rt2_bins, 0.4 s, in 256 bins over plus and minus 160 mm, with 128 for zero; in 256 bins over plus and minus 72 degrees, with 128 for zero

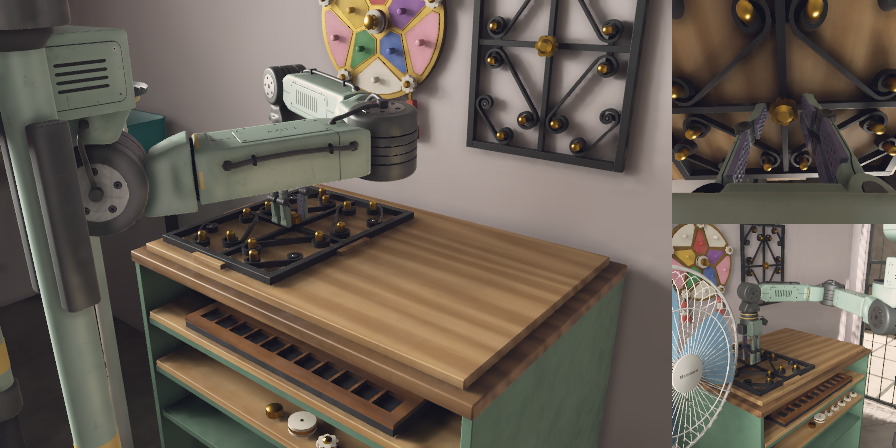R 686 154 52, 0 0 -100, -100 4 0, 43. Base. Camera -136 -697 477, 70 62 -36, 66 -75 -2

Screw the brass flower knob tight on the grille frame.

0 128 128 128 128 127 218 163 128 128 128
